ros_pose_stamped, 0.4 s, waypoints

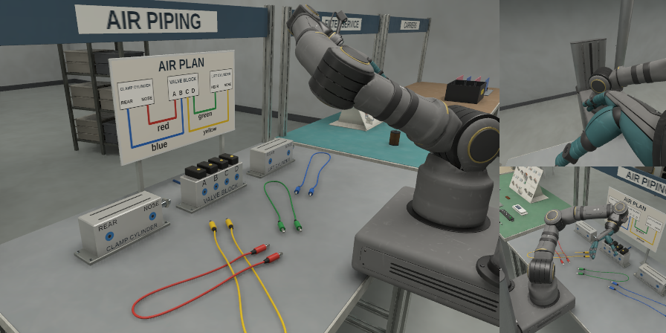R 291 -136 331, -32 -68 -66, -85 52 -12, 81, tips 13 -10 103, 18 89 104, 3 90 105. Base. Camera -39 773 450, 57 -74 -35, -79 -61 1
pose: {position: {x: 0.2905, y: -0.1363, z: 0.3306}, orientation: {x: 0.425, y: -0.807, z: 0.247, w: 0.329}}
gripper: {position: 0.0806}
thumb: {thumb_x: 0.0126, thumb_y: -0.0103, thumb_z: 0.1033}
index: {index_x: 0.0178, index_y: 0.0890, index_z: 0.1043}
middle: {middle_x: 0.0034, middle_y: 0.0896, middle_z: 0.1053}
base: {forward: 0.0000, left: 0.0000, turn_left: 0.000}

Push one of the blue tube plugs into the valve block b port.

pose: {position: {x: 0.2904, y: -0.1365, z: 0.3306}, orientation: {x: 0.425, y: -0.807, z: 0.247, w: 0.328}}
gripper: {position: 0.0613}
index: {index_x: 0.0136, index_y: 0.0890, index_z: 0.1043}
middle: {middle_x: 0.0044, middle_y: 0.0374, middle_z: 0.0711}
base: {forward: 0.0001, left: 0.0000, turn_left: 0.000}
